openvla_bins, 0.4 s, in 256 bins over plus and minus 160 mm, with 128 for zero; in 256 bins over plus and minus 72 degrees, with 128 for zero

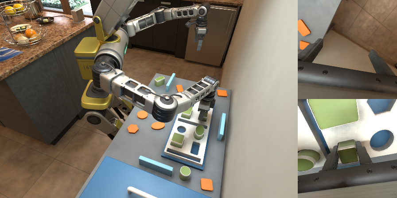R 278 84 957, 1 74 67, 37 -63 68, 40. L 315 -356 1175, 0 74 68, 4 -68 74, 110. Base. Camera 767, 0 -74 -68

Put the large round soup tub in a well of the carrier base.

128 122 122 128 128 128 125 128 128 128 128 128 128 255 128 128 128
